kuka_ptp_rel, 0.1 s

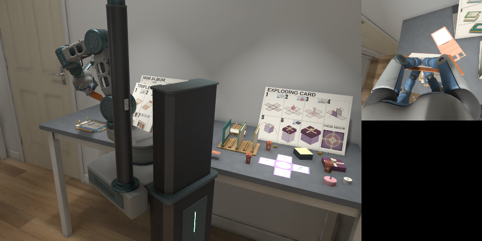R joints 1 -19 8 112 48 26 -168, 672 -97 223, 50 -54 -68, -67 26 -70, 11, tips 0 -15 157, 15 0 157, 0 15 158, -15 0 157. Torso joints 584. Base. Camera -678 553 557, 66 -68 -33, -71 -70 3

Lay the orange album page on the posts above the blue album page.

PTP_REL {A1 -0.63, A2 -0.51, A3 3.65, A4 1.64, A5 -0.12, A6 -3.37, A7 1.85}
GRIP(0.0)
